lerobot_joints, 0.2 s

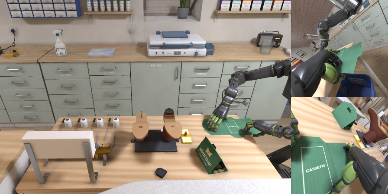R joints 62 28 -73 94 53 -59 20, 520 -13 -4, 2 1 -100, 71 71 2, 96, tips 15 -37 106, 21 130 107, 4 131 108, -13 130 105, -31 125 83. L joints 26 59 -60 132 32 -25 20, 356 66 9, 26 -39 -88, -49 74 -47, 33, tips 15 -23 124, 21 -71 125, 4 -71 125, -13 -71 122, -27 -73 109. Torso joints 349. Base. Camera 1008 1003 789, -2 -87 -49, -100 2 0
{"right_j1.pos": 61.6, "right_j2.pos": 27.6, "right_j3.pos": -72.6, "right_j4.pos": 94.1, "right_j5.pos": 53.1, "right_j6.pos": -58.5, "right_j7.pos": 19.5, "right_grip.pos": 100, "right_thumb_x.pos": 14.6, "right_thumb_y.pos": -36.8, "right_thumb_z.pos": 105.5, "right_index_x.pos": 21.1, "right_index_y.pos": 129.9, "right_index_z.pos": 106.7, "right_middle_x.pos": 3.9, "right_middle_y.pos": 130.8, "right_middle_z.pos": 107.8, "right_ring_x.pos": -12.7, "right_ring_y.pos": 130.5, "right_ring_z.pos": 104.7, "right_little_x.pos": -30.8, "right_little_y.pos": 124.8, "right_little_z.pos": 83.4, "left_j1.pos": 26.1, "left_j2.pos": 59.4, "left_j3.pos": -59.5, "left_j4.pos": 132.2, "left_j5.pos": 32.3, "left_j6.pos": -25.3, "left_j7.pos": 19.8, "left_grip.pos": 34, "left_thumb_x.pos": 15.1, "left_thumb_y.pos": -23.2, "left_thumb_z.pos": 124.2, "left_index_x.pos": 20.8, "left_index_y.pos": -70.6, "left_index_z.pos": 125.5, "left_middle_x.pos": 4.1, "left_middle_y.pos": -70.9, "left_middle_z.pos": 125.2, "left_ring_x.pos": -12.6, "left_ring_y.pos": -70.5, "left_ring_z.pos": 121.6, "left_little_x.pos": -27.4, "left_little_y.pos": -73.1, "left_little_z.pos": 108.9, "t1.pos": 348.7, "forward.pos": 0.0, "left.pos": 0.0, "turn_left.pos": 0.0}

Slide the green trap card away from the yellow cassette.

{"right_j1.pos": 61.3, "right_j2.pos": 27.7, "right_j3.pos": -72.7, "right_j4.pos": 94.1, "right_j5.pos": 53.0, "right_j6.pos": -58.3, "right_j7.pos": 19.6, "right_grip.pos": 100, "right_thumb_x.pos": 16.1, "right_thumb_y.pos": -36.5, "right_thumb_z.pos": 105.9, "right_index_x.pos": 21.0, "right_index_y.pos": 129.9, "right_index_z.pos": 107.4, "right_middle_x.pos": 3.9, "right_middle_y.pos": 130.3, "right_middle_z.pos": 108.1, "right_ring_x.pos": -12.6, "right_ring_y.pos": 130.6, "right_ring_z.pos": 104.6, "right_little_x.pos": -30.6, "right_little_y.pos": 124.6, "right_little_z.pos": 84.1, "left_j1.pos": 30.6, "left_j2.pos": 57.1, "left_j3.pos": -60.5, "left_j4.pos": 134.2, "left_j5.pos": 35.3, "left_j6.pos": -32.8, "left_j7.pos": 20.0, "left_grip.pos": 34, "left_thumb_x.pos": 15.1, "left_thumb_y.pos": -23.5, "left_thumb_z.pos": 124.2, "left_index_x.pos": 20.6, "left_index_y.pos": -71.3, "left_index_z.pos": 124.9, "left_middle_x.pos": 4.1, "left_middle_y.pos": -70.7, "left_middle_z.pos": 125.1, "left_ring_x.pos": -12.6, "left_ring_y.pos": -71.2, "left_ring_z.pos": 121.3, "left_little_x.pos": -27.5, "left_little_y.pos": -73.1, "left_little_z.pos": 108.7, "t1.pos": 348.7, "forward.pos": 0.0, "left.pos": 0.0, "turn_left.pos": 0.0}
